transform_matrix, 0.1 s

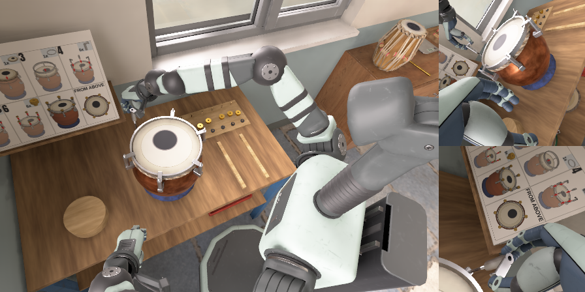R 652 -104 333, 1 1 -100, 100 -8 1, 30, tips 13 16 104, 20 57 105, 5 60 105, -9 36 47. L 397 242 322, -3 -1 -100, -51 86 0, 43, tips 13 -12 105, 20 -67 105, 5 -67 105, -8 -34 55. Base. Camera 246 316 1012, 13 -54 -83, -90 -42 13
right matrix: 0.084 0.996 0.006 0.652 0.996 -0.084 0.006 -0.104 0.007 0.005 -1.000 0.333; gripper: 0.030; thumb: 0.013 0.016 0.104; index: 0.020 0.057 0.105; middle: 0.005 0.060 0.105; ring: -0.009 0.036 0.047
left matrix: -0.862 -0.506 -0.027 0.397 -0.506 0.862 -0.014 0.242 0.031 0.002 -1.000 0.322; gripper: 0.043; thumb: 0.013 -0.012 0.105; index: 0.020 -0.067 0.105; middle: 0.005 -0.067 0.105; ring: -0.008 -0.034 0.055
base: 0.000 0.000 0.000

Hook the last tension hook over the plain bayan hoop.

right matrix: 0.084 0.996 0.006 0.652 0.996 -0.084 0.006 -0.104 0.007 0.005 -1.000 0.331; gripper: 0.015; thumb: 0.014 0.028 0.102; index: 0.019 0.053 0.104; middle: 0.005 0.054 0.104
left index: 0.020 -0.068 0.105; middle: 0.005 -0.068 0.105; ring: -0.008 -0.033 0.055
